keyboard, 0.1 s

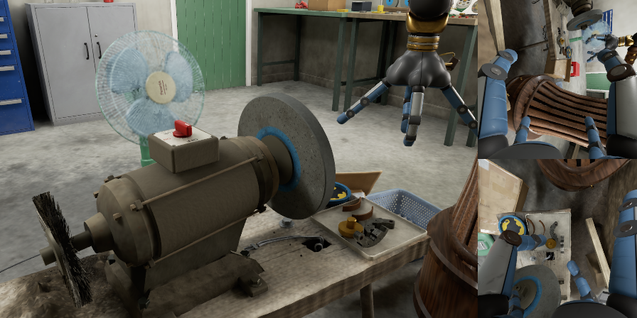R 378 291 849, 0 100 0, -30 -1 -95, 67, tips 0 -43 179, 143 0 160, 0 44 179, -146 0 158. L 787 265 443, -61 47 64, -66 -75 -8, 195, tips 0 110 179, 110 0 179, 0 -110 179, -110 0 179. Base. Camera 551, 0 39 92, 100 0 0

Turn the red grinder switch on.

R> a3 r28 w1 e1 x21 thumb 0 4 0 middle 0 -4 0
